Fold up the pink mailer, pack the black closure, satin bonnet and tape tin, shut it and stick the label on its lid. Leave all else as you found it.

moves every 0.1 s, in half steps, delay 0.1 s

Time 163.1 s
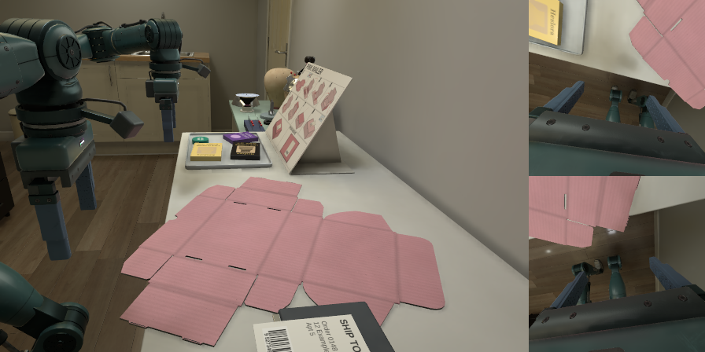C523 R443564349499600500520500402110e426519277 L447563454500600500519500402110e391516504

hold
R500494500 L500494500
R500482500e500482500 L500482500e500482500
R500464500e500464500 L500464500e500464500
R500450500e500454500 L500450500e500452500
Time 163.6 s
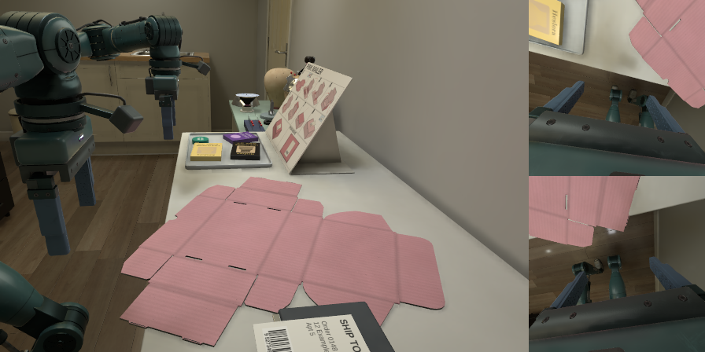C523 R443562349499600500520500402110e426518277 L447560454500600500519500402110e391515504

R500446500e500452500 L500446500e500452500
R500450500e500454500 L500450500e500454500
R500456500e500456500 L500456500e500456500
R500466500e500460500 L500466500e500460500
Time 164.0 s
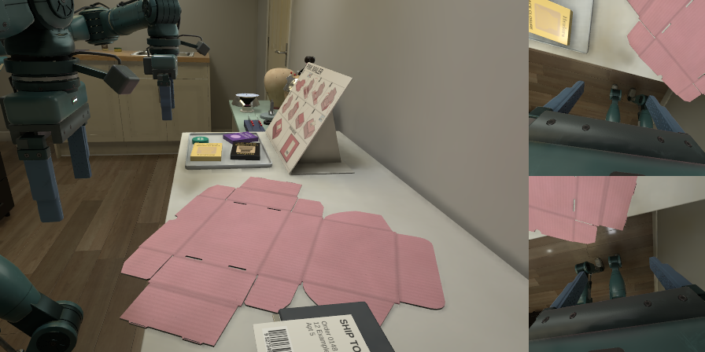C523 R443552349499600500520500402110e426508277 L447550454500600500519500402110e391505504

R500480500e499470498 L500480500e500472500
hold
hold
hold
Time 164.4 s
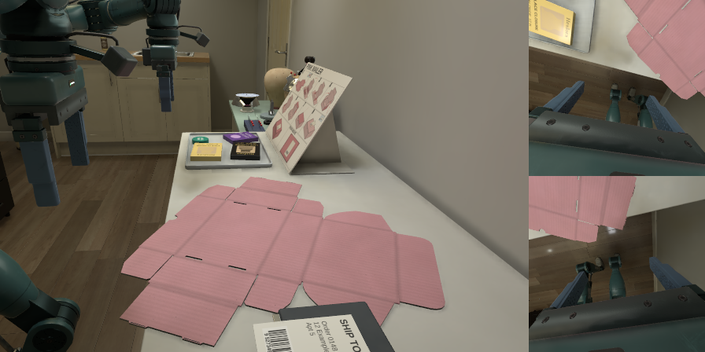C523 R443547349499600500520500402110e426502277 L447546454500600500519500402110e391499504

hold
hold
R500500500 B501502498
B502506494
B504512488
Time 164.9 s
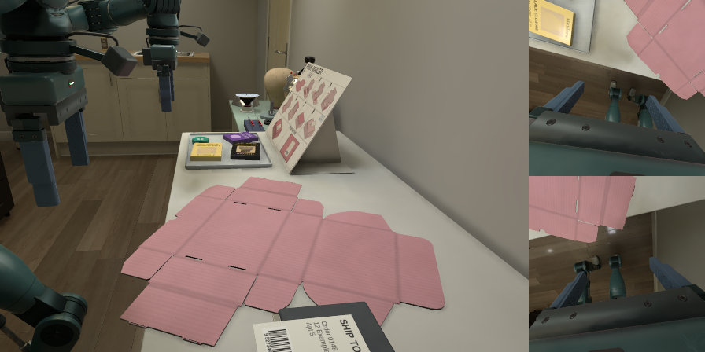C523 R443547349499600500519500402110e426502277 L447545454500600500519500402110e391499504

B507518483
B509523478
B511527473
B512531469
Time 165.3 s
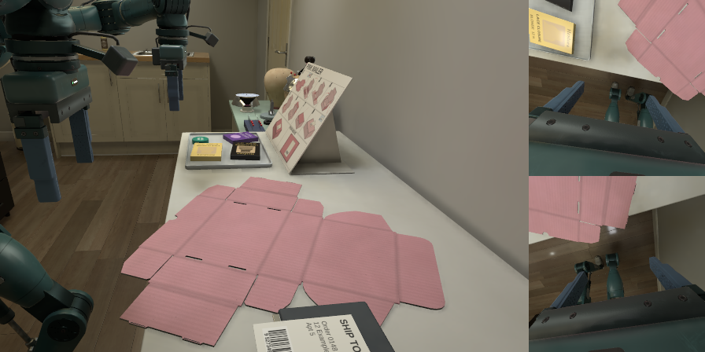C523 R443547352499600500514500401110e422502280 L452546457500600500513500401110e398499509

B513534467
B514536465
B515537464
B515537463
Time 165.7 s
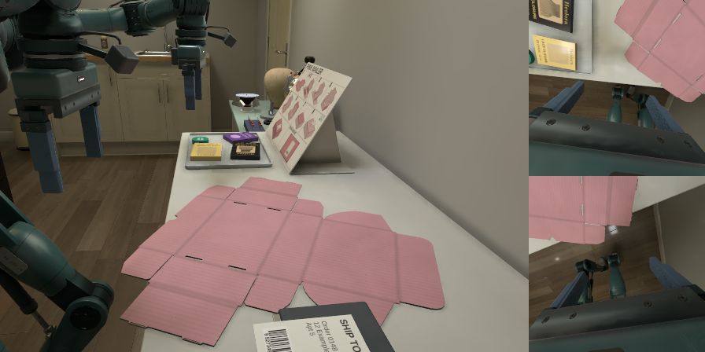C523 R442547358499600500504500400110e415502288 L462545461500600500503500400110e412499518

B515537464
B514535465
B513533468
B512529471
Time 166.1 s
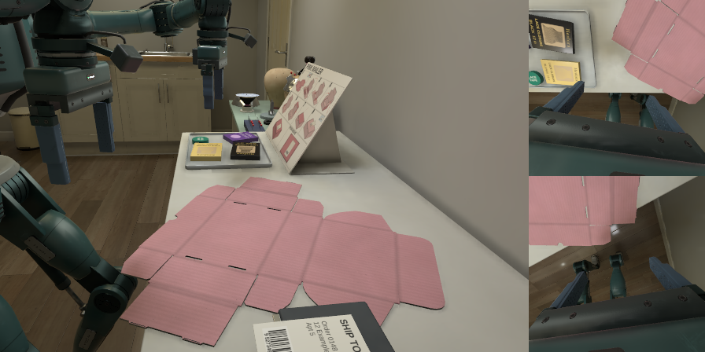C523 R442547364499600500494500400110e408502297 L473546464500600499493499400110e430499526

B510525475
B508520479
B505515485
B503510490
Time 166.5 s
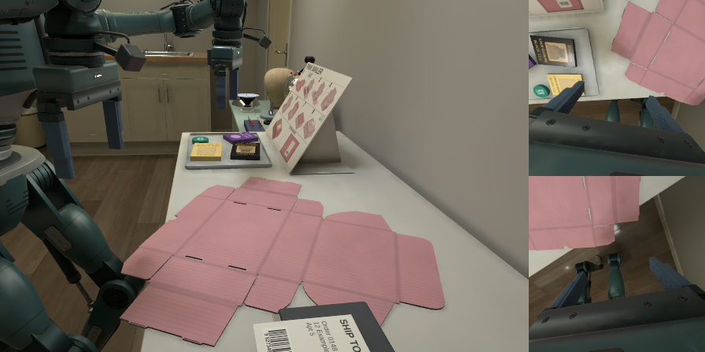C523 R443547368499600500487500401110e404502304 L480546466500600500486500401110e442499531

hold
hold
hold
hold
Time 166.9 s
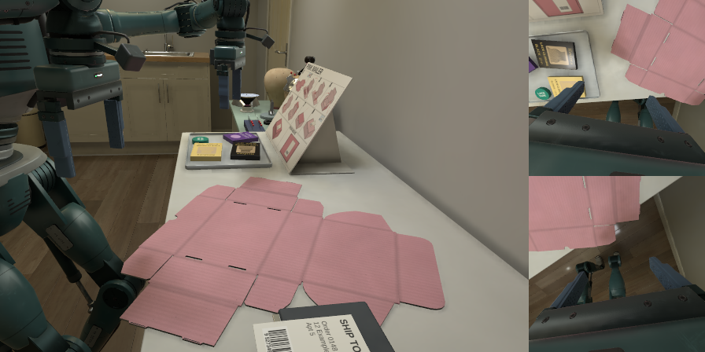C523 R443547369499600500486500401110e403502306 L481546466500600500485500401110e445499532

hold
L496548469497506500496
L493598437496512501492
L490624419494516502500
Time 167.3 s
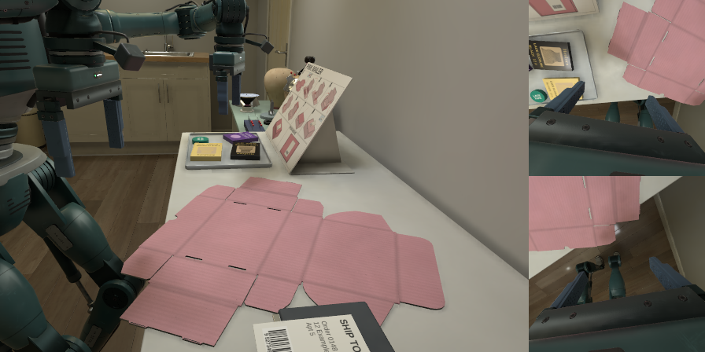C523 R443547369499600500486500401110e403502306 L480552462500600498482498402104e446501531

L489622421494516502500
L492624433494512500500e521554452
L493620450496510498500e514554458
L497578473497506500500e507534475
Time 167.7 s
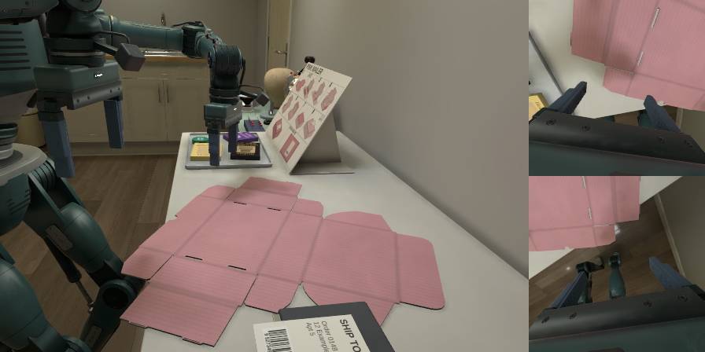C523 R443547369499600500486500401110e403502306 L479577447498600495473495404102e452513520

L498532489498502501497
L500502497499500498497
L500498500
hold
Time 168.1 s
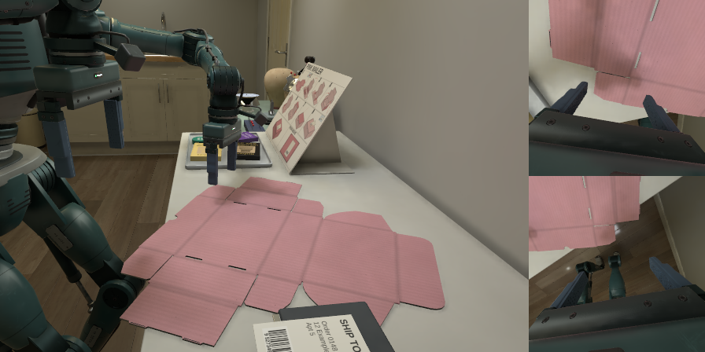C523 R443547369499600500486500401110e403502306 L478584444498600494471494405099e453517517

hold
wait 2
R500502506503502500500
R496504514508508503500
R493506525514512507500
